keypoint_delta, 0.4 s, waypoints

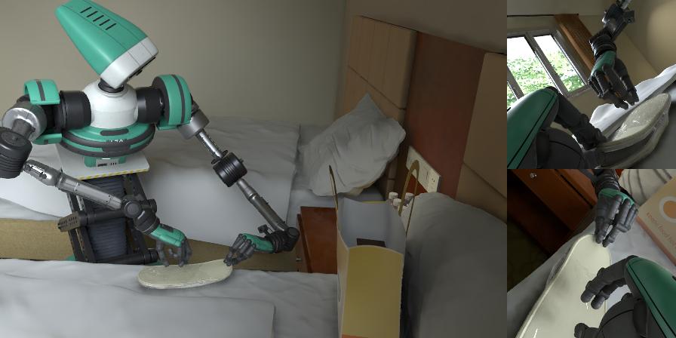R -191 760 1293, 5 100 2, 98 -6 21, 24, tips 15 27 124, 24 66 125, 6 67 126, -10 40 66, -21 39 59. L -33 775 1337, -68 56 -47, 46 83 33, 0, tips 15 -35 124, 23 -46 124, 6 -46 125, -10 -43 56, -22 -42 51. Camera 819, 2 34 94, 100 -5 0

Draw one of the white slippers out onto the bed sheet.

R559505517477496496486504496t500500500i500500500m500499500r500500500l500500499 L499505500502502500502502500t505461479i493518490m497518487r500501501l500500500
